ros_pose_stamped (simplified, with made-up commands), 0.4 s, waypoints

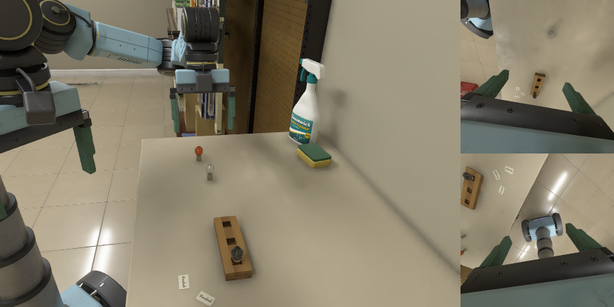R 416 -21 243, 0 0 -100, 0 -100 0, 110. L 398 335 192, 17 -16 -97, 71 70 1, 110. Camera 794 -171 492, -47 73 -50, 83 56 4
right_pose: {position: {x: 0.4157, y: -0.0206, z: 0.2425}, orientation: {x: -1.000, y: 0.000, z: 0.000, w: 0.000}}
right_gripper: {position: 0.1100}
left_pose: {position: {x: 0.3977, y: 0.3346, z: 0.1924}, orientation: {x: 0.385, y: 0.915, z: -0.040, w: 0.111}}
left_gripper: {position: 0.1100}

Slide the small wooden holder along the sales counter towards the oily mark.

right_pose: {position: {x: 0.4160, y: -0.0205, z: 0.2423}, orientation: {x: -1.000, y: 0.000, z: 0.000, w: 0.000}}
left_pose: {position: {x: 0.4492, y: 0.2980, z: 0.1723}, orientation: {x: 0.386, y: 0.919, z: -0.030, w: 0.079}}
left_gripper: {position: 0.0720}
